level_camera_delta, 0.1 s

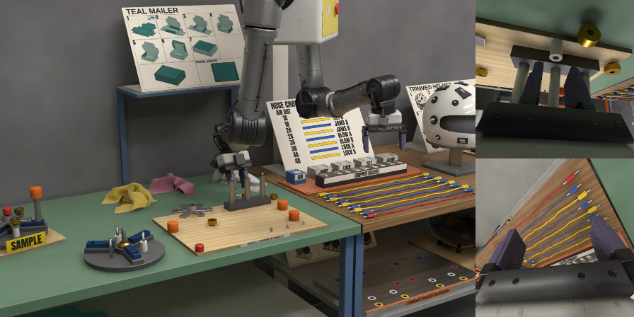R 423 451 1875, 6 100 3, -100 5 5, 94. L -6 601 2009, 21 91 -35, 87 0 50, 33. Base. Camera 672, 0 25 97, 100 2 0

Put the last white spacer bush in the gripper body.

R500500500 L499508499 B500500500
